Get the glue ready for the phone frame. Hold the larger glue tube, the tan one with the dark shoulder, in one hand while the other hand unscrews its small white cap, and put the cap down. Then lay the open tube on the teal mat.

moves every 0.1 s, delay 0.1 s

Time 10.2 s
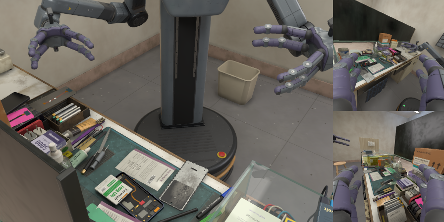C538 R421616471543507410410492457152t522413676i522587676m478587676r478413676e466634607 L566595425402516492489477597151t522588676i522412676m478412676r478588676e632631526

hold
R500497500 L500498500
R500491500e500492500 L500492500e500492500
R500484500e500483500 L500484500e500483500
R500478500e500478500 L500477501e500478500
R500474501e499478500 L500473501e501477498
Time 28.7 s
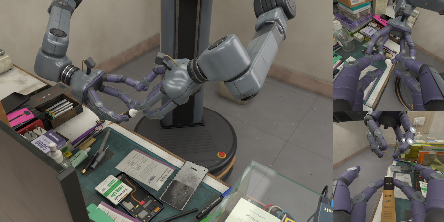C538 R474636428587532462460501408144t522416677i522578677m478522677r478478677e408598560 L486623421430564531520476595031t522525676i522475676m478475676r478525676e587587491

L493507503
L487513506501501501500
L485516507501501502500
L486515506501501502500
L489512505
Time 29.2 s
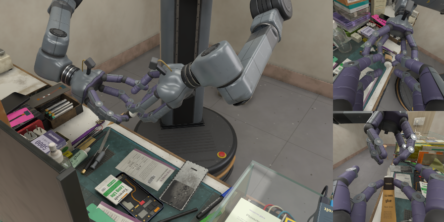C538 R474636428587532462460501408145t522415677i522579677m478522677r478478677e408598560 L481629423429562533522475594031t522525676i522475676m478475676r478525676e582589492

L492508503501500501500
L496504502
hold
hold
hold
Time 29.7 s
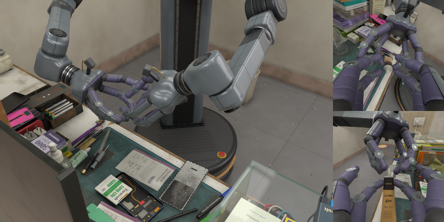C538 R474636428587532462460501408145t522415677i522579677m478522677r478478677e408598560 L478631424428561534522474594031t522525676i522475676m478475676r478525676e581589493

Lm500510500r500489500
L500500500m500524491r500476491
Lm500524490r500476490
Lm500523489r500477489
Lm500522488r500478488
Lm500522488r500478488
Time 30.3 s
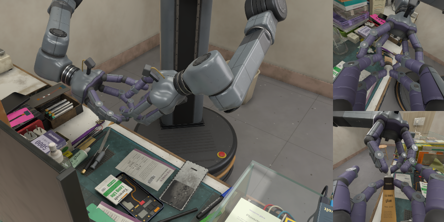C538 R474636428587532462460501408145t522415677i522579677m478522677r478478677e408598560 L478632424428561534522474594031t522525676i522475676m478489672r478510671e580589493

hold
Lr500479488
hold
hold
L500500497510491495500
L500501494522481490500
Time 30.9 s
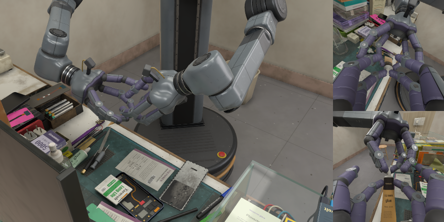C538 R474636428587532462460501408145t522415677i522579677m478522677r478479677e408598560 L478632424428561533512464592031t522525676i522475676m478489672r478509671e580588493

L500502492531474486500
L502505492537469483500
L503506493538468482500
L504506494538468482500
L505506495538468483500
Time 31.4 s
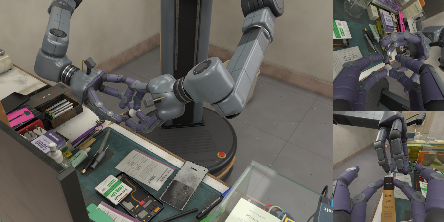C538 R474636428587532462460501408145t522415677i522579677m478522677r478478677e408598560 L478635420429561534456423546031t522525676i522475676m478489671r478509671e576584490

L506506496537468483500
L507506498537468483500
L508506501537469483500e503507503
L508506502536470483500e504508505
L507505504535470484500
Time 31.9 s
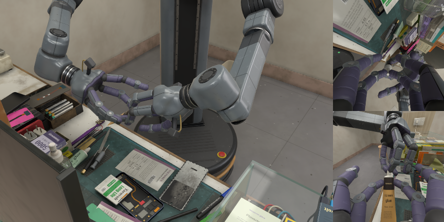C538 R474636428587532462460501408145t522415677i522579677m478522677r478479677e408599560 L482639420428561534431447450031t522525676i522475676m478489671r478509671e577586491

L507503505534471484500
L507502506534472485500
L506501506534472485500
L505501507533472485500
L504499508533472485500
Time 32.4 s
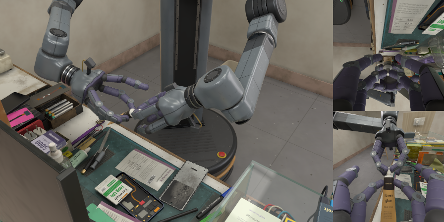C538 R474636428587532462460501408145t522415677i522579677m478522677r478479677e408599560 L485640423428561533467512406031t522525676i522475676m478489671r478509671e582591494

L504498508533472485500
L502496508534472486500
L502496508534472486500e503508507
L500495507533472485500e502507506
L499493506533472485500
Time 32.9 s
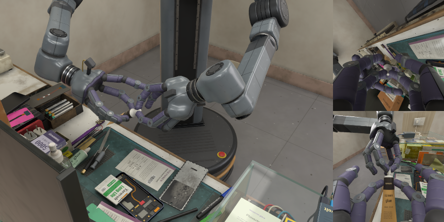C538 R474636428587532462460501408145t522415677i522579677m478522677r478479677e408598560 L486638427428561533520564426031t522525676i522475676m478489671r478509671e585596498

L499492505533472485500
L498492504534472486500
L498491503534472486500
L497490501534471485500
L497490499534471485500
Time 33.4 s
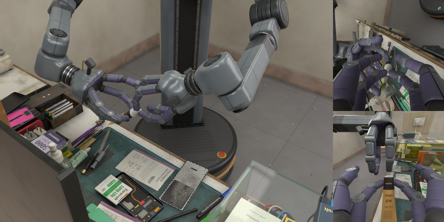C538 R474636428587532462460501408145t522415677i522579677m478522677r478479677e408598560 L484633429428561533566575506031t522525676i522475676m478489671r478509671e586597498

L497492499531474487500
L497494498525479489500e493499499
L498497498515488493500
hold
hold
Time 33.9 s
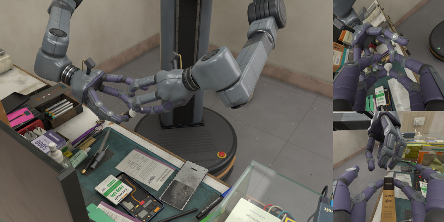C538 R474636428587532462460501408145t522415677i522579677m478522677r478479677e408598560 L483632428428561533569557544031t522525676i522475676m478489671r478509671e584596498

hold
R494505503500501501500 L507497499491507504500
R489510505501503501500 L513495497482515508500
R491509503503508501500 L518496492473522509500
R497505499504513502500 L520497487465526508500
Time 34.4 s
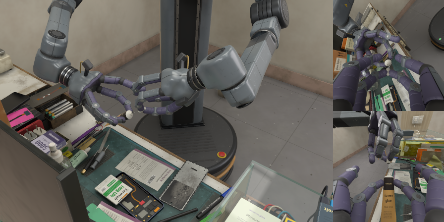C538 R470639429584534458454502411145t522415677i522579677m478522677r478479677e408598564 L488630426429563532569571514031t522525676i522475676m478489671r478509671e587595497

R500503497505515502500 L522501481460527505500
R501502496506516502500e490485514 L521505478458528502500
R500502496506517503500 L520506476458530500500
R500502496505517503500 L519506477460531498500
R501501496505516502500 L518506478464529496500
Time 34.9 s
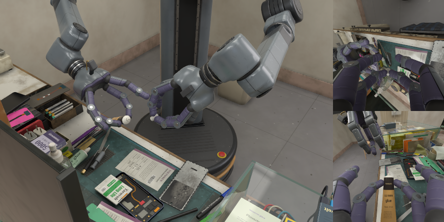C538 R469641426566543439430508429145t522415677i522579677m478522677r478479677e403590570 L499633414439578515548551428031t522525676i522475676m478489671r478509671e596590493

R502501497504514502500 L517505480468527494500
R502501497504513502500 L516504481470527493500
R502501496504514502500 L517506481471529491500e508493497
R502501496505515502500 L517506479470532490500
R501502496505516502500 L518506478470535487500
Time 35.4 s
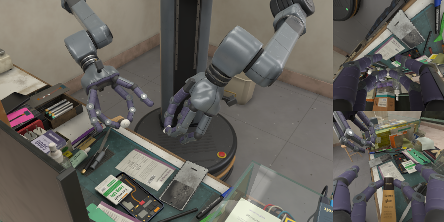C538 R470642424547551428414511451145t522415677i522579677m478522677r478479677e411598576 L509637402454588495500494400031t522525676i522475676m478489671r478509671e601586491

R501502495505517503500 L520506476470537485500
R501502494506517503500 L519507476471538482500
R501502494506517503500 L520508476473538479500
R501502494506517503500 L519507476475539477500
R501503495506517503500 L518508476478540476500
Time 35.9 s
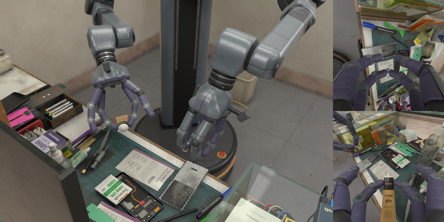C538 R469643421521561424402510481145t522415677i522579677m478522677r478479677e438617577 L520641387474593473428463441031t522525676i522475676m478489671r478509671e604578487

R501503495505517503500 L515512477480540475500
R501502494505517503500 L510519478483540476500
R502502494506517503500 L500530482488539479500
R502503494506517503500e534511479 L492537485492535483500
R501503493506517503500e530508478 L490536490495527488500
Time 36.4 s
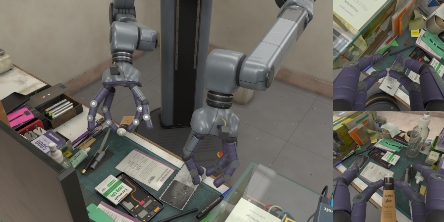C538 R469645418494569428401506514145t522415677i522579677m478522677r478479677e460626568 L523654376486591460402492516032t522525676i522475676m478489671r478509671e596575485

R501502494506516502500e528506477 L492531494497519492500
R502501495505514502500 L496523498498510496500
R501502496504512502500 L499517500499503499500
R501501496503509502500 L500509499
R501501497503506501500 L498504499
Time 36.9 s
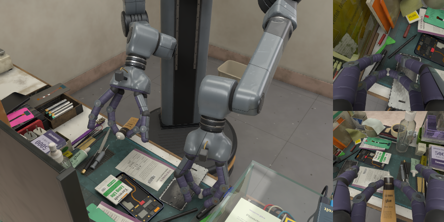C538 R468646415474574438408500539145t522415677i522579677m478522677r478479677e472628558 L521665374486591460406501534032t522525676i522475676m478489671r478509671e587576485

R500500499502504500500
hold
R500500501 L501500501
hold
Lm500493499r500509501
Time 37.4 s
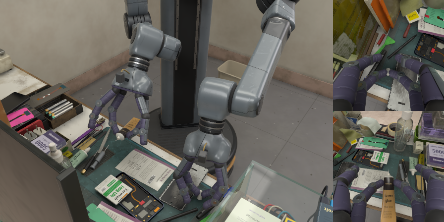C538 R468646415472575440409500542145t522415677i522579677m478522677r478479677e474628556 L521666374486591460406501534032t522525676i522475676m478489671r478509671e586576485

Lm500489498r500514500
Lm500489497r500513499
Lm500489501r500513502
Lm500497504r500503503
Lm500504504r500498504
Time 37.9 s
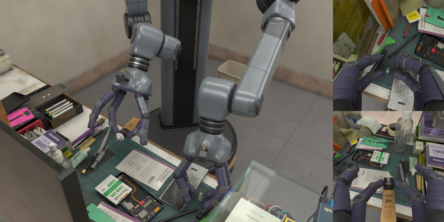C538 R468646415472575440409500542145t522415677i522579677m478522677r478479677e474628556 L521666374486591460406501534032t522525676i522475676m478476671r478525673e586576485

Lm500505504r500495503
Lm500503503r500493503
Lr500491502
Lr500490502
Lr500491500
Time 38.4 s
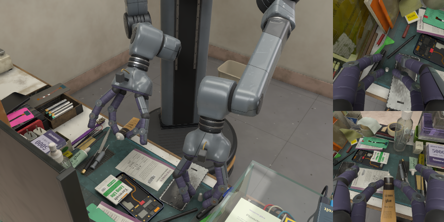C538 R468646415472575440409500542145t522415677i522579677m478522677r478479677e474628556 L520665374486591460406500534032t522525676i522475676m478480675r478518677e586576485

Lr500493498
Lr500497496
R499501498 L502501499r500505497
R495504492 L502491500r500511498
R490508485 L501479501
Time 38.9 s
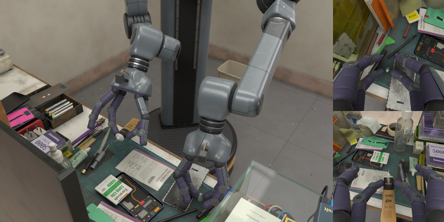C538 R467647414472575440409500542145t522415677i522579677m478522677r478479677e473628555 L521664374486591460406501534032t522525676i522475676m478481676r478519674e588576485

R485512479499499500500 L500468502r500503501
R483515477e489500484 L502461505498500501500r500498501
R486519482 L506458510496500502500r500496501
R491521488 L511460517494500502500r500497501e549489504
R495521494 L514462522491499503500
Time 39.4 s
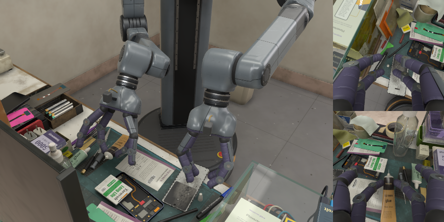C538 R460658403473575440409500541145t522415677i522579677m478522677r478479677e470628548 L524642379484587452406501533032t522525676i522475676m478481676r478520676e606571485

R498519498 L515466525490499503500
R500515500 L513470523491499503500
R500510500 L511474520493500503500
R500505500 L509480515495500502500
L507485511496499502500
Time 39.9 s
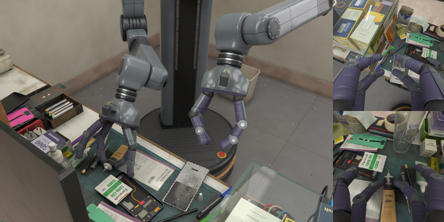C538 R459664403473575440409500541145t522415677i522579677m478522677r478479677e470628548 L531628389481578441405501532032t522525676i522475676m478481676r478520676e628568492

L503492506498500501500
R500500501 L501498502499500500500
L500500500
hold
R500500500t500494499i500509499m500505500r500495500
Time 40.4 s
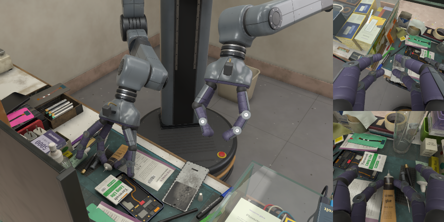C538 R459664403473575439409500541145t522415677i522579677m478522677r478478677e470628549 L531626390480576439405501531032t522525676i522475676m478481676r478520676e631568493

Rm500516500r500484500
Rm500515499r500485499
Rm500514499r500487499
Rm500502500r500499500
Rm500495500r500505500
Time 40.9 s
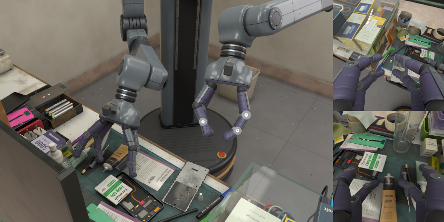C538 R459664403473575440409500541152t522409676i522588676m478536677r478464677e470628549 L532626390480576439405501531032t522525676i522475676m478481676r478520676e631568493

Rm500489501
Rm500492500
Rt500501500m500498500
Rm500502499
R500500500m500503499
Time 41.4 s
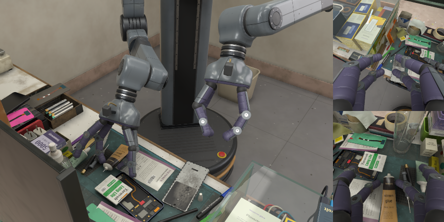C538 R459664403473575440409500541152t522410676i522588676m478529677r478469677e470628549 L532626390480576439405501531032t522525676i522475676m478481676r478520676e631568493

Rr500500499
Rt500499500
R500498500
R501489501
R502478503e498500500
R503467508e499500501
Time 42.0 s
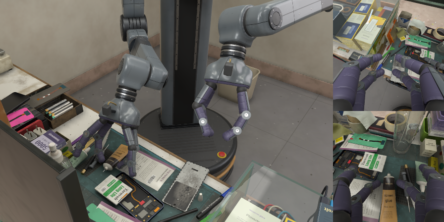C538 R460661403473575439409500541152t522410676i522588676m478531676r478469676e470628549 L531626390480576439405501531032t522525676i522475676m478481676r478520676e631568493

R505462514e502500504
R509462521e504500510
R512466527e505500514
R512471527
R510476524
